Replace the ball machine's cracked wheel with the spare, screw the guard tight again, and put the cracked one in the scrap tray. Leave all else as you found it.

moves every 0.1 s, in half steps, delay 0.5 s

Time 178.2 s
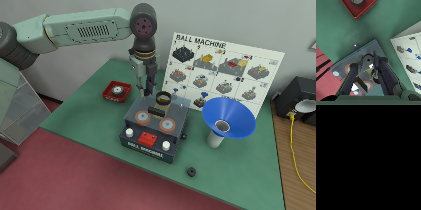C548 R493602362500600500585500552026e405556350

R500500500500614500500e503510502
R500500500500618500500e500500500
R500500500500618500500
R498500499499618502500
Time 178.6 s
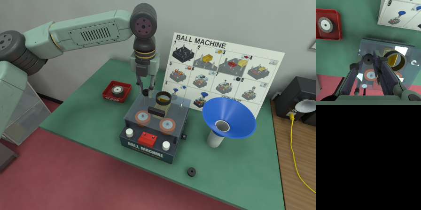C548 R493602363500600500595500469026e406562352

R498500499499616502500e500494497
R499500502500616500500
R499500502500616500500
R499500502500618500500e498494499
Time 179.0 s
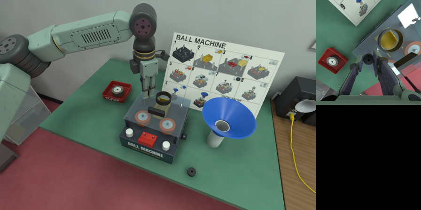C548 R493602362500600500527500404026e406565353

R499500502500616500500
R499500502502614501500
R499500502502618501500e500494497
R499500502500616500500
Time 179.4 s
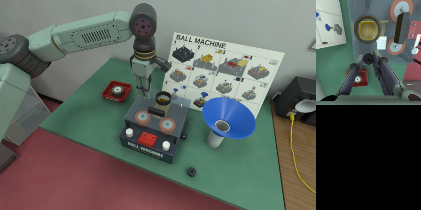C548 R493602362500600500453500412026e406565353

R499500502500616500500e502504501
R499500502500616500500e498494499
R498498503500616500500e497490498
R498498503500612500510
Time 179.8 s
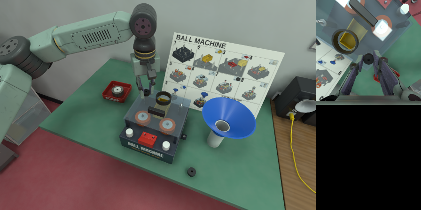C548 R493602362500600500402500479026e407566354

R498498503501578498500
R499498502501532498500
R500500500
R503500500500498500500
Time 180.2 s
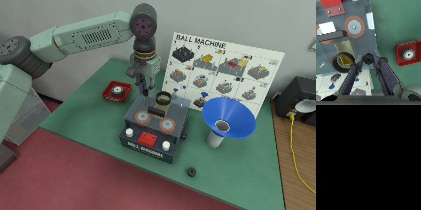C548 R493602362500600499421500561026e407565353

R502500501500462500500
R500500500500416500500
R498500499500388500500
R500500500500384500500
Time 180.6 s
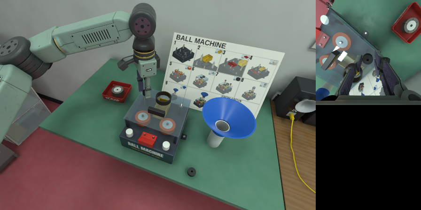C548 R493602363500600500465500594036e406566354

R500500500500382500500
R500500500500384500500
R500500500500384500500
R499500502500384500500e495468487
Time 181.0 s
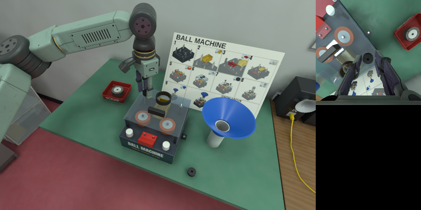C548 R493602363500600500439500579036e406565353

R500500500500384500500e497480490
R500498500500382500500e500494497
R500500500500384500500e498498499
R500500500500384500500e499504502
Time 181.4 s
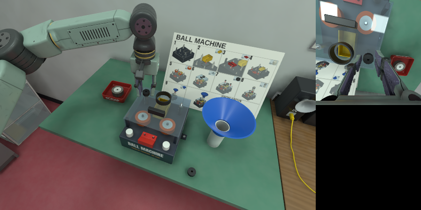C548 R493602362500600500400500505036e405560352

R500500500500382500500
R500500500501382498500e498506503
R500500500501384498500
R500500500500386500500e498498499
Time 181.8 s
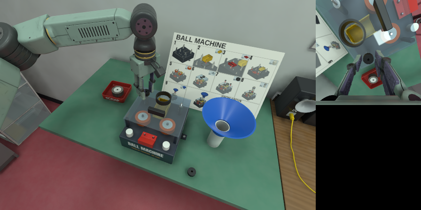C548 R493602362499600500432500427036e405556350

R500500500500384500500e502502501
R500500500500382500500
R500500500500382500500e502504501
R500498500500384500500
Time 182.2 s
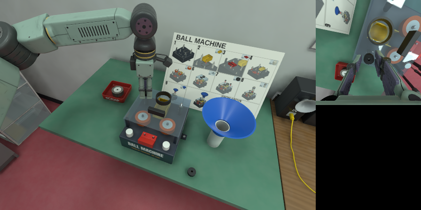C548 R493602362500600500512500401036e405556350

R500500500500384500500e500506503
R499500502500382500500
R500502500500384500500e500496497
R500500500500388500487e500506503
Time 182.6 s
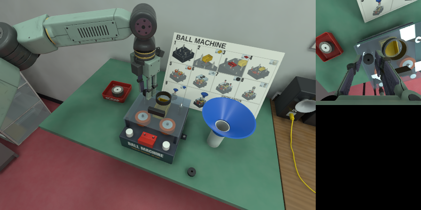C548 R493602363500600500583500444036e405555350

R501500498500422500500
R500502500500468500500
hold
hold
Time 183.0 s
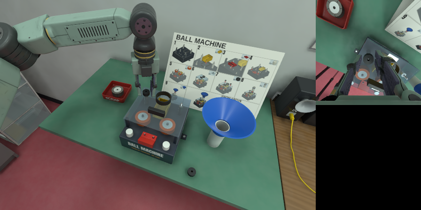C548 R493602362500600500596500528036e405555350

hold
R500500500500548500500
R500500500500596500500
R500500500500614500500
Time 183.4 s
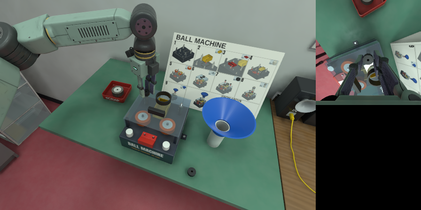C548 R493602362500600500567500574026e405556350

R500500500500616500500
R500500500500616500500e506532512
R500500500500618500500
R500500500500616500500
